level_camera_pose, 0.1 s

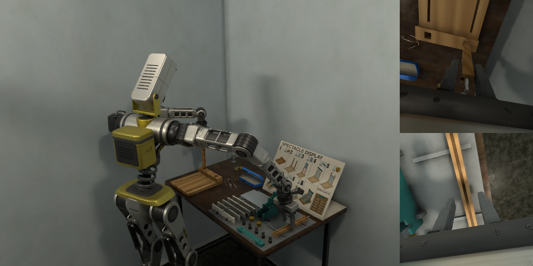R 358 960 1417, 17 98 11, 56 0 -83, 41. L -28 806 2047, 0 100 1, -56 -1 83, 29. Base. Camera 1018, -2 33 94, 100 6 0
R590740604517598511556500417041 L493702762500600501444499583029 B500500500

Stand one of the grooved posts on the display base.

R589746604 L493702762500600501444499583048
